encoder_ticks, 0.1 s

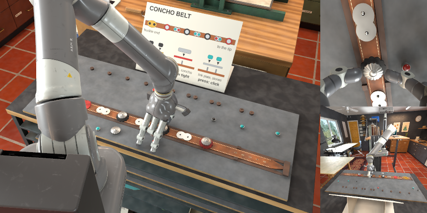R joints -19 50 -53 128 57 48 112, 424 -190 31, 0 0 -100, -87 49 0, 39, tips 0 -33 158, 30 107 170, 0 30 160, -30 108 169. Torso joints 829. Base. Camera -344 -231 958, 69 5 -73, 7 -100 1
1827,2615,1441,3501,2695,2591,3324,39,0,-33,158,30,107,170,0,30,160,-30,108,169,829,0,0,2048

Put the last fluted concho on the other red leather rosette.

1827,2615,1442,3501,2696,2591,3324,40,0,-33,158,30,122,159,0,30,160,-30,122,158,829,0,0,2048
